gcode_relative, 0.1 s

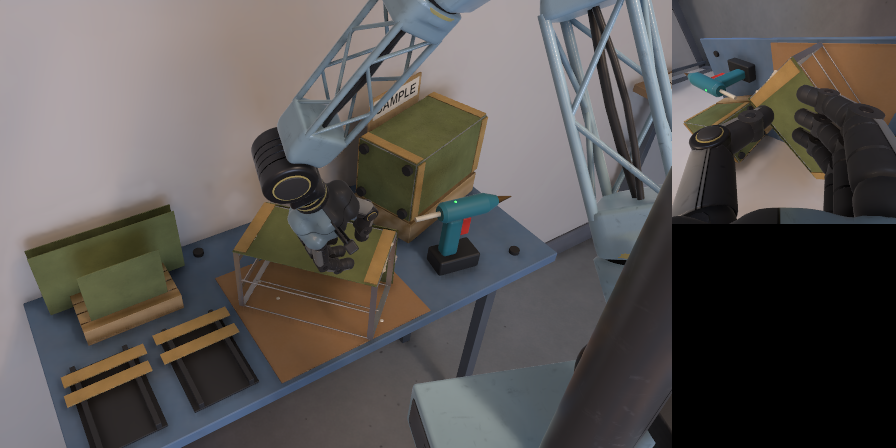R 536 237 254, 30 -43 -85, -20 85 -49, 25, tips 0 -25 176, 30 23 178, 0 23 178, -30 23 178. Base. Camera -243 426 986, 74 -16 -65, -19 -98 3

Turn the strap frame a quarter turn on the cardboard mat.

G91 G1 X-5.6 Y11.7 Z-10.0 A-3.8 B-1.3 C3.7 S23.7
